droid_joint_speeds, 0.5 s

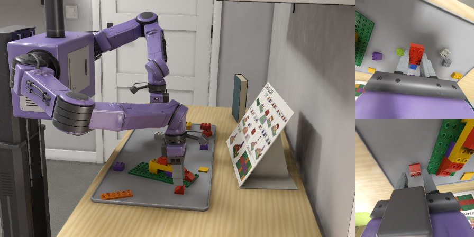R joints 79 48 86 101 -77 -91 -100, 516 -187 54, 10 1 -99, -5 100 0, 42. L joints 118 46 54 129 74 80 -117, 374 149 119, -1 2 -100, -17 99 2, 31. Torso joints 704. Base. Camera 688 -1427 655, -14 94 -31, 99 15 3

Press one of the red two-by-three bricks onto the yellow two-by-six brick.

[0.01, 0.00, 0.00, 0.00, 0.01, -0.01, 0.00, 0.55, -0.23, -0.80, 0.30, -0.61, 0.16, 0.04, -0.22, 1.00, -0.003, 0.000, 0.000, 0.000]
